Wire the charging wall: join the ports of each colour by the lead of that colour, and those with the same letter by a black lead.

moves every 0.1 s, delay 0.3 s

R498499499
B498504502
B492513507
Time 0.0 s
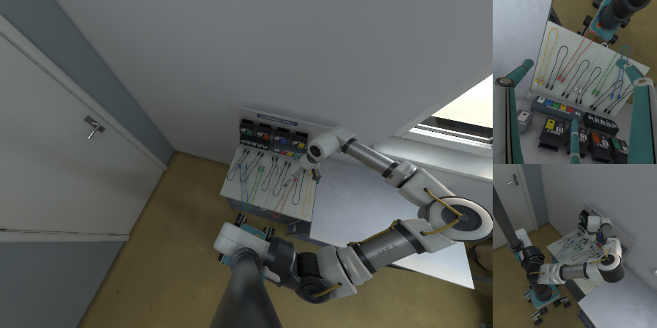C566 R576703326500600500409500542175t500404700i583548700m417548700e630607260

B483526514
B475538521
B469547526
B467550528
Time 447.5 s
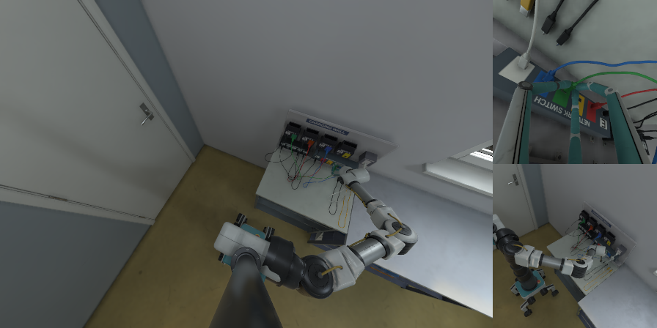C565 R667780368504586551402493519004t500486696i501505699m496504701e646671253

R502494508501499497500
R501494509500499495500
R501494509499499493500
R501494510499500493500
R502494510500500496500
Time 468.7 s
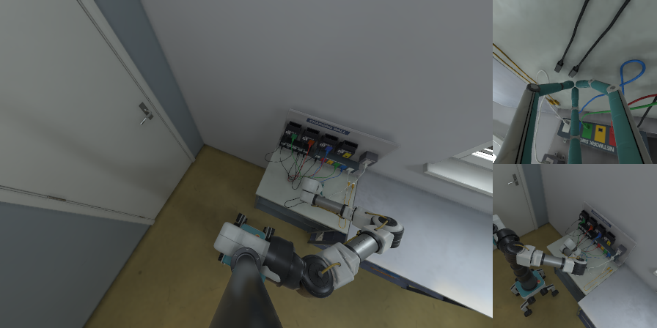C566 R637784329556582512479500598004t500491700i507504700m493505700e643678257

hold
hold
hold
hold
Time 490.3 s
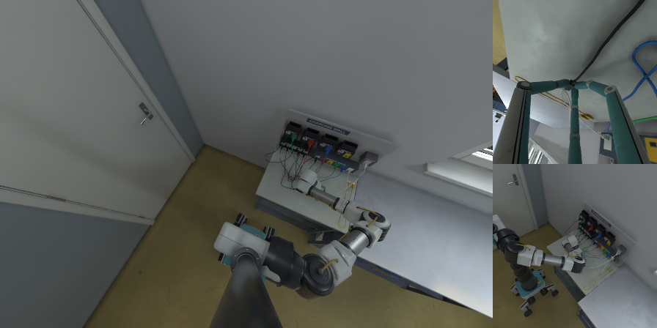C566 R636786321554582483530500595004t500483697i503502699m496502700e638685262

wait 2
R498492499500495500500
R498484498500490500500
R497473496500484499500e513482484
R496467495501480499500e516478478
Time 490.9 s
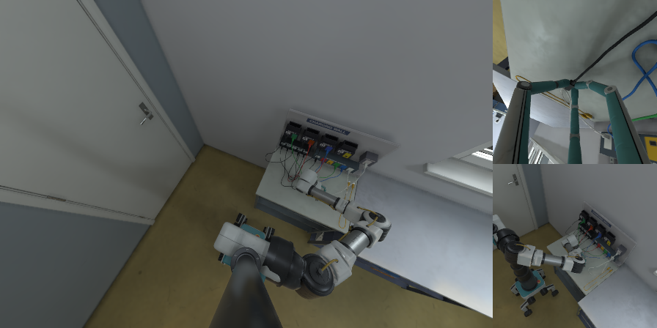C566 R636786320554582483530500595004t500483697i503502699m496502700e638685262

R496463494501478500500e517476473
R496462493501477500500e517477469
R497462493501476500500e516477466
R496463493501476500500
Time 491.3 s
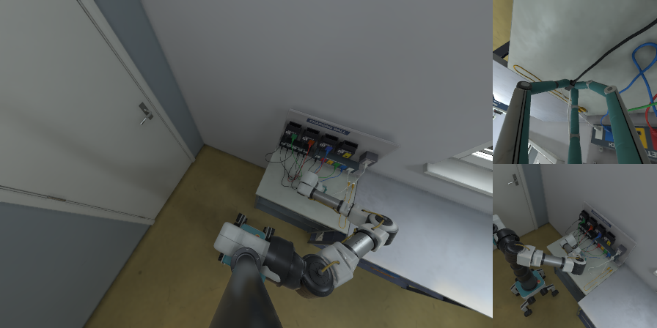C566 R636779320557582492515499599004t500483697i503502699m496502700e642680258

R497462494501476500500
R497462494501476499500
R499463496501477499500
R500466499501476500500
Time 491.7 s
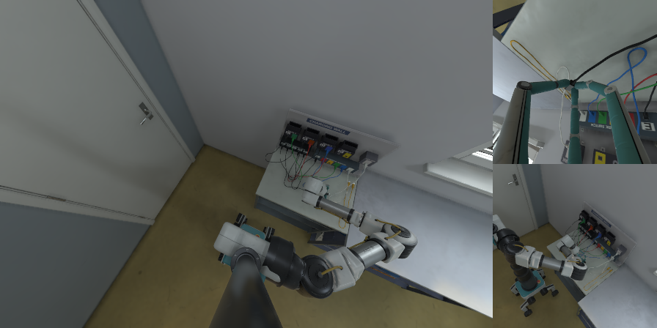C566 R635766319556582509487498599004t500483697i503502699m496502700e647672247

R503471505501476500500
R505477511501476500500
R507481516501476499500
R508484519501476499500e501488471
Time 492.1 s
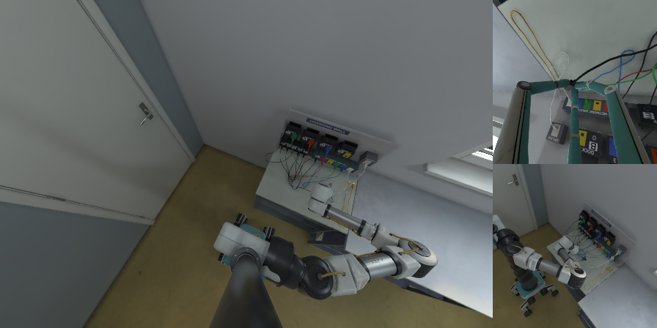C566 R635753320551582528456497590004t500483697i503502699m496502700e651665230

R509485520502476500500e500488472
R510486521502476500500
R510485521502476500500
R511485521501476500500
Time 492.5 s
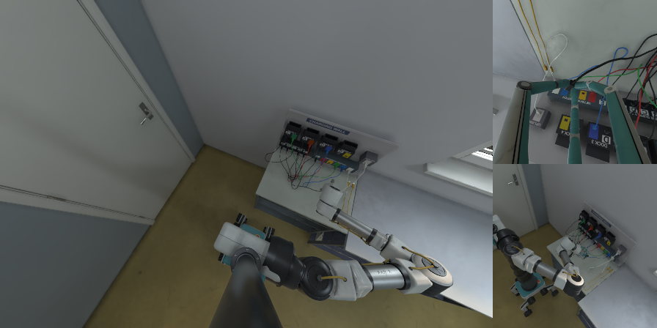C566 R636747325543581540435496576004t500483697i503502699m496502700e651662222

R511485523501476500500
R513487526501477500500
R516491538501481500500
R519495549501486500500
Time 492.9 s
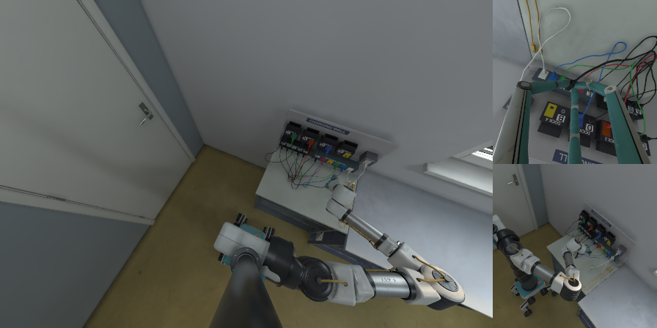C565 R639743333529581552416495555004t500483697i503502699m496502700e651659215

R520500557501492500500e502493547
R519504557
R516504547t500535485i453473466m547473466
R511502534t500539482i449470460m552470460
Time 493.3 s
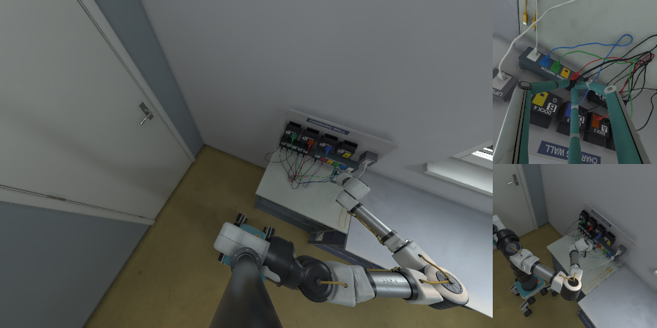C565 R644740346516580558406495534004t500483697i503502699m496502700e651656219

R506500519t500538482i450470461m551471461
Rt500530487i457475470m543475470
Rt500529489i459475472m542476472
hold
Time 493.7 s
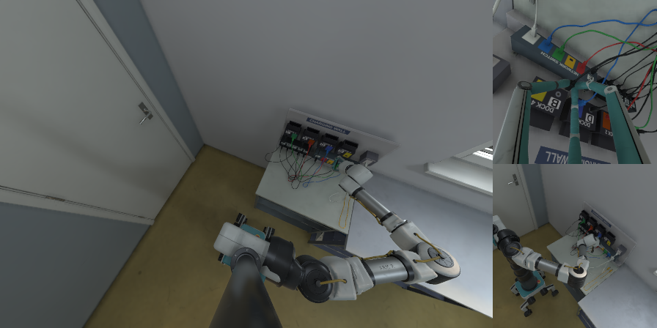C566 R650740362514580558405494530003t500483697i502502699m496502700e651654233

R498499499
hold
hold
hold
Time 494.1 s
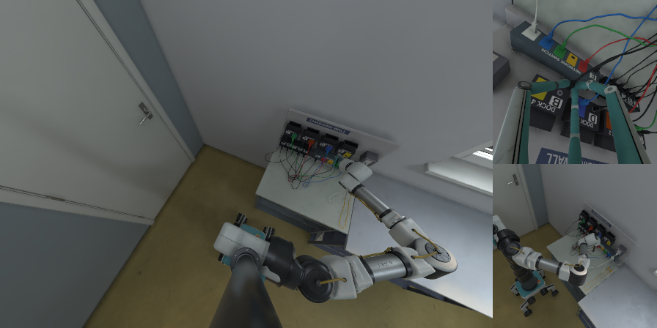C566 R651740365514580558405494531004t500483697i503502699m496502700e651654235

hold
R498499499
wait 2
R502499510499501498500e497495515
R506499520497503497500
R507499525
R507500521499502500500
R507499514501501503500
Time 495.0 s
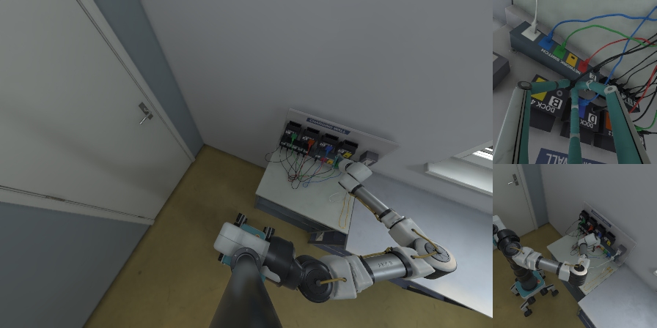C566 R651741365515580558405495531004t500483697i503502699m496502700e650654236

R506497510502501505500
hold
R501497504t500532487i456474469m545474469
Rt500536484i451471463m549471463
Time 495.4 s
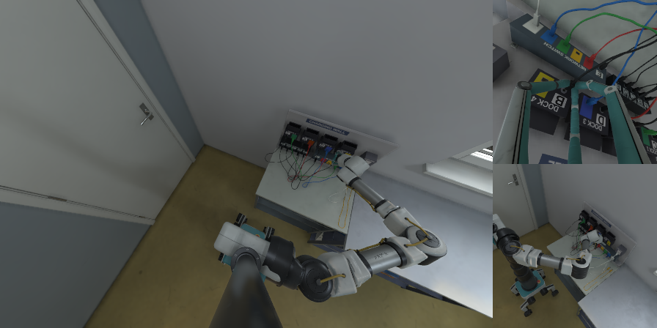C566 R655744373516581557406495534004t500483697i503502699m496502700e649655245

Rt500540481i447468457m553469457
R499498502t500542479i445467454m555468454
hold
Rt500541480
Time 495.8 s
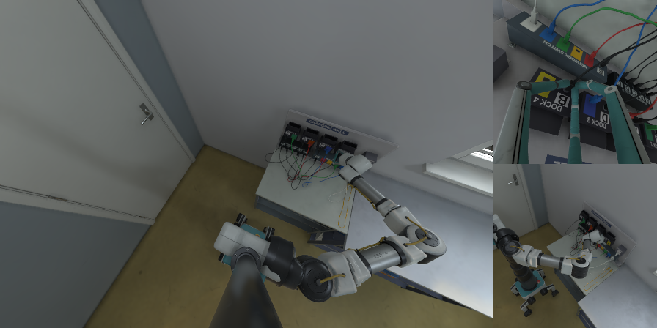C566 R655743374514581557406492534003t500483697i503502699m497502699e649655246

R499496502
R499494502
R498495503
R496498504
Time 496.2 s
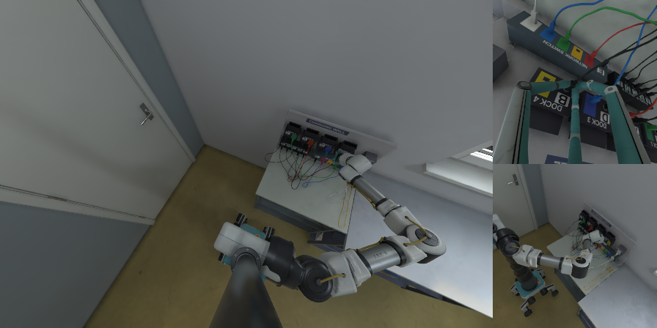C566 R656743375514581557406492534003t500485696i503503699m497503699e649655246

R496501504
R496504504
R499504502
R501504501t500540481
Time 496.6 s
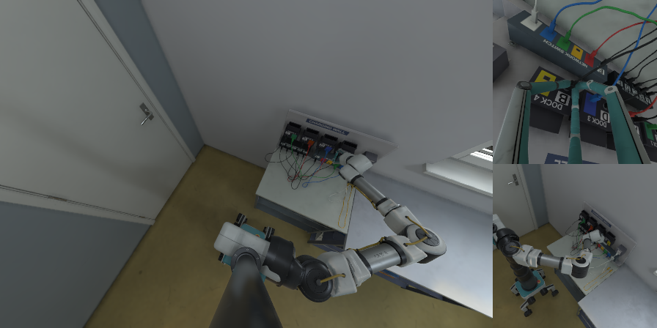C565 R655743375514581557406492534003t500485696i503503699m497503700e649655247

R504501500m556467454
R505499500
R505495500
R504493501
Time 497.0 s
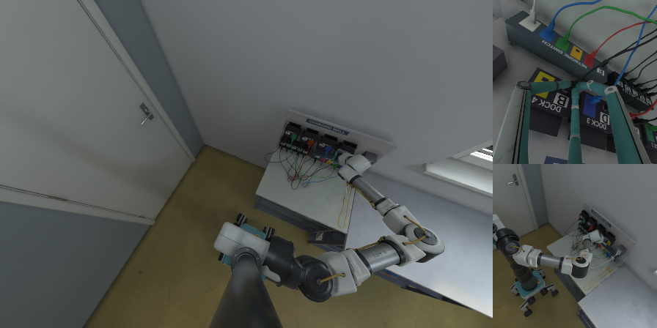C565 R655744375514581557406492534003t500485695i502504699m496503700e649655247

R501492502t500540481
R498493503
R497496503
R497500502
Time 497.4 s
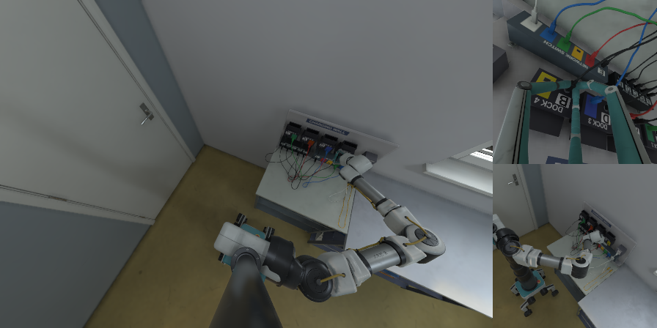C565 R657744375514581557406492534003t500486695i504504700m498504699e649655246

R498501502
hold
hold
hold
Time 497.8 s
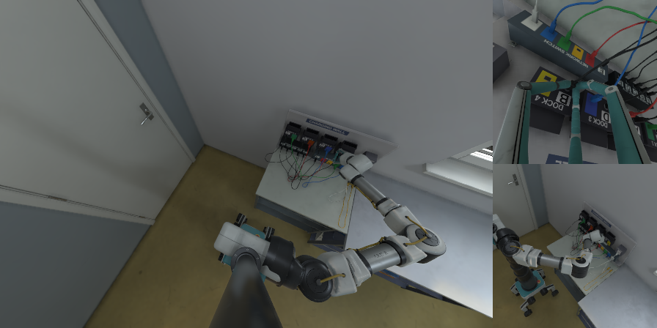C566 R656743375514581557406492534003t500485695i504504700m498504699e649655246

R499498503
R500498504
R501497506
R501497507
R501497507
hold
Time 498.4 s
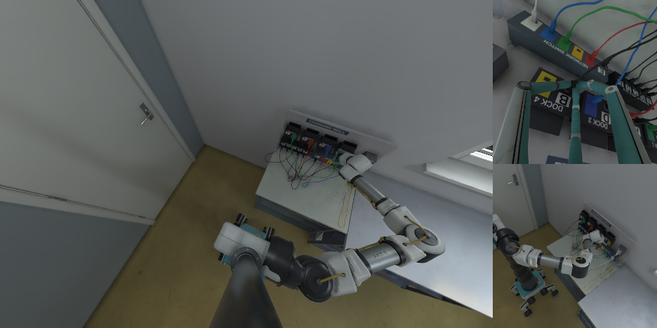C565 R656743375514581557406492534003t500485695i504504700m498504699e649655247

hold
hold
R501499506
R501499507
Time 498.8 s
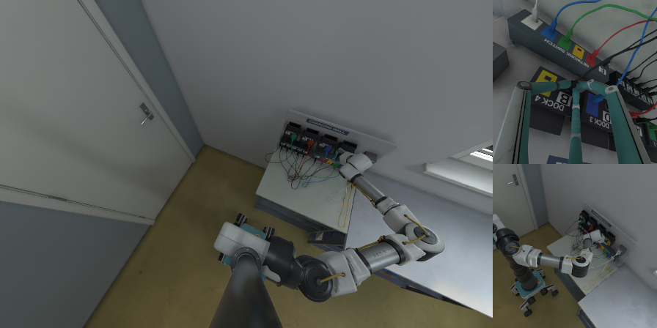C565 R657743376514581557406492534003t500486695i504503700m498504699e649655248

R502499508
R502499510
R503499510
R502499509
R500500506
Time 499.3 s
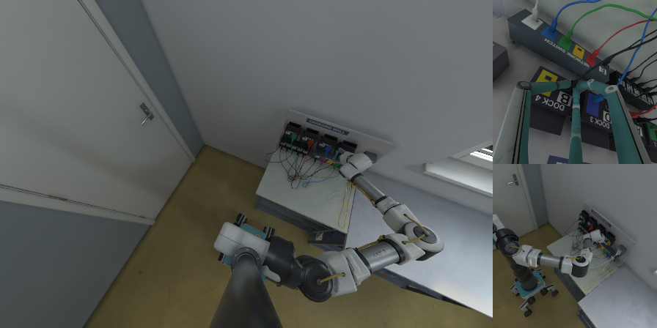C565 R657743377514581557406492534004t500486695i505503700m499504699e649655249

R498501501m552465456e501500496
R497502500e501500496
R497502500e501501498
Re500499498
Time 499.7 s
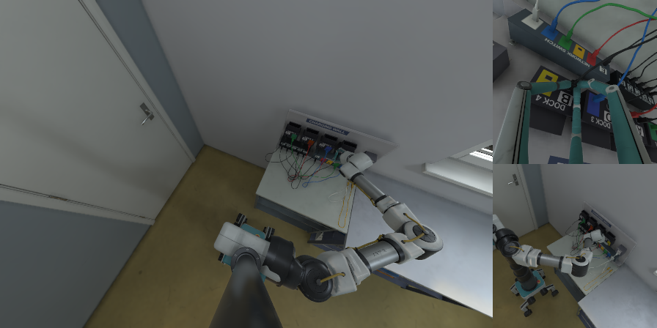C565 R658743378514581557407492535004t500486695i506504700m500505699e649655250

hold
hold
hold
Rt500510496i467481482m526481484
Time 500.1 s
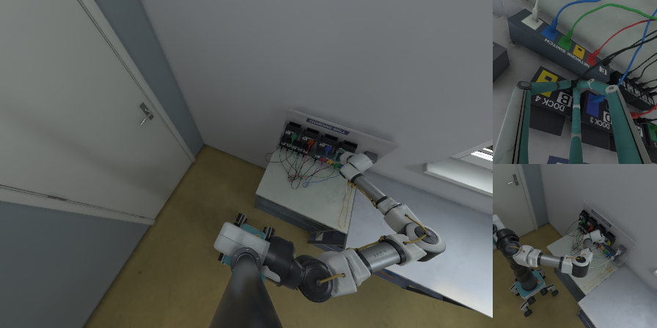C565 R657742376514581557406492534004t500486695i506504700m500504699e649654248

Rt500490501i500499500m495499501
Rt500488500
Rt500490500
Rt500497501i499501499
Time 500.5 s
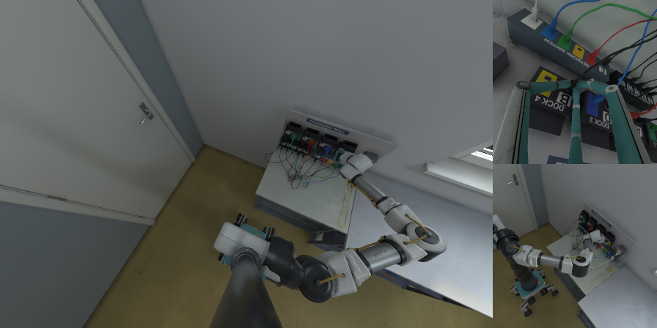C565 R656742376514581557406492534005t500483695i506502700m499503699e649653248

Rt500502503
Rt500502503
Rt500501502m500498499
Rm500497499
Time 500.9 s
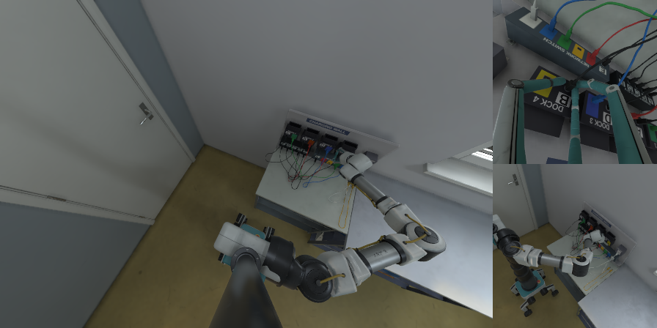C566 R656743376514581557406492534014t500474697i506504700m494504700e648653248

Rm501496498
hold
R499498499m502496498
hold
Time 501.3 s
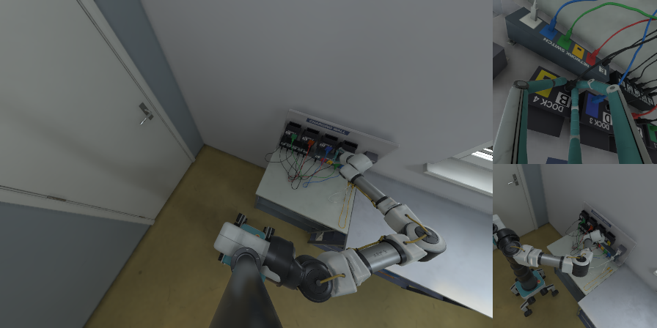C566 R656743376514581557406492534013t500475699i506504699m494503699e648653247

Rm503497499
Rm503497500
R498496497
R495487493m503497500
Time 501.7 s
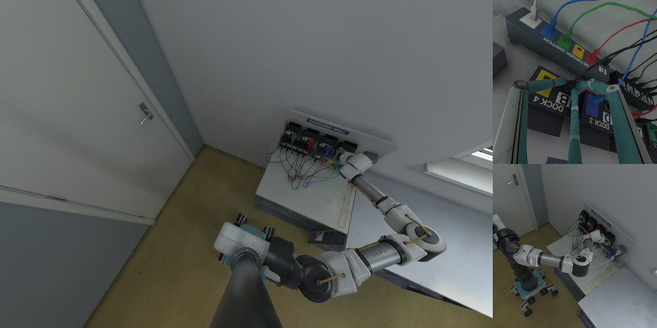C566 R656743376514581557406492534013t500475699i506504699m494503699e648653247

R493477484
R495472469499499499500
R500474455498499498500i499499500m500500499
R510483445497499497500t500499501m499502500
R519490441496499497500m499502500
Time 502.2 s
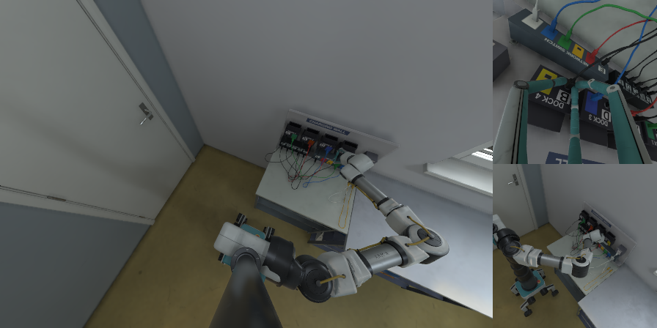C566 R656740374514581557406492534012t500475699i506504699m495501700e649652244

R527497441495499497500
R533500443496499497500m500501500e499502449
R538505446497499498500e497504453
R542508449e495505456
